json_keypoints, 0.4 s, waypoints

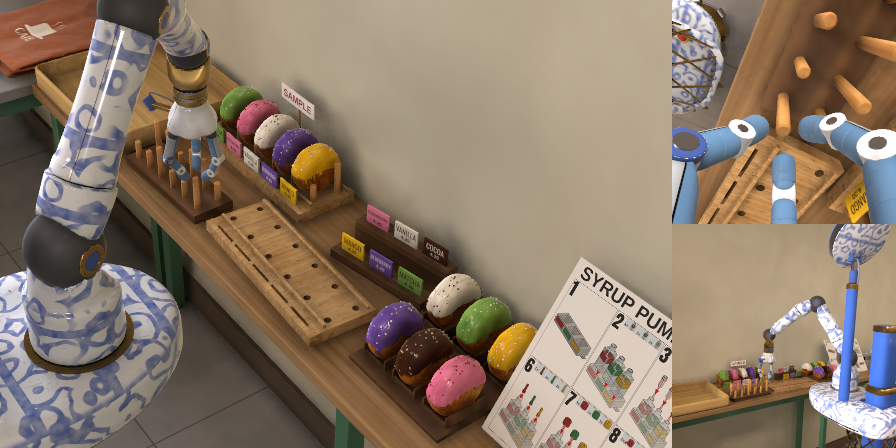R 418 271 106, 0 0 -100, 100 -6 0, 25, tips 0 -21 147, 18 10 147, -18 10 147. Base. Camera -320 -1092 1170, 49 62 -61, 80 -60 3
{"arm": {"points": [418.0, 270.2, 225.8, 395.8, 272.0, 105.7, 441.1, 269.4, 105.9], "thumb": [0.0, -21.0, 147.0], "index": [17.5, 10.4, 146.8], "middle": [-17.9, 10.3, 146.8]}, "base": [0.0, 0.0, 0.000]}

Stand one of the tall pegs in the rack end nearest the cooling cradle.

{"arm": {"points": [417.4, 270.1, 201.1, 395.4, 271.9, 81.0, 440.6, 269.4, 81.2], "thumb": [0.0, -21.6, 147.2], "index": [17.8, 10.7, 146.9], "middle": [-17.8, 9.8, 146.9]}, "base": [0.1, 0.0, 0.000]}
